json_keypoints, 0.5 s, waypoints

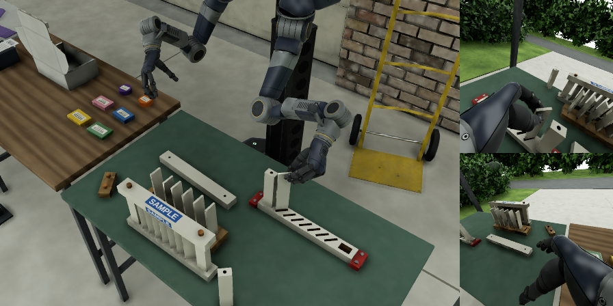R 483 -21 183, -22 60 -77, 94 34 0, 96, tips 15 -12 123, 21 106 124, 4 106 125, -13 107 122, -28 104 102. L 401 579 169, 70 -33 -63, -45 -89 -4, 2, tips 15 -38 124, 24 -55 125, 7 -55 125, -10 -43 56, -22 -42 51. Base. Camera 1039 1205 1109, -41 -60 -69, -82 58 -2
{"right": {"points": [509.5, -93.7, 274.9, 428.3, -41.1, 183.3, 537.3, -1.4, 182.9], "thumb": [14.9, -12.0, 123.1], "index": [21.1, 105.6, 124.2], "middle": [3.9, 106.3, 125.3], "ring": [-12.5, 106.7, 121.6], "little": [-28.1, 104.4, 102.2]}, "left": {"points": [317.0, 618.8, 245.0, 396.4, 569.6, 168.8, 406.4, 589.3, 169.7], "thumb": [15.2, -38.1, 124.3], "index": [24.3, -55.2, 125.4], "middle": [6.9, -55.2, 125.2], "ring": [-10.1, -43.3, 55.6], "little": [-22.1, -41.9, 51.1]}, "base": [0.0, 0.0, 0.000]}

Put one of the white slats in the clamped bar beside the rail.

{"right": {"points": [509.5, -94.0, 275.1, 428.3, -41.3, 183.4, 537.3, -1.6, 183.2]}, "left": {"points": [317.3, 621.6, 235.8, 396.8, 571.7, 160.3, 406.0, 589.5, 160.9], "thumb": [17.0, -52.3, 119.5], "index": [22.4, -48.3, 122.6], "middle": [6.0, -47.5, 121.4], "ring": [-10.2, -43.6, 55.3], "little": [-21.7, -42.0, 51.2]}, "base": [0.2, -0.2, 0.000]}
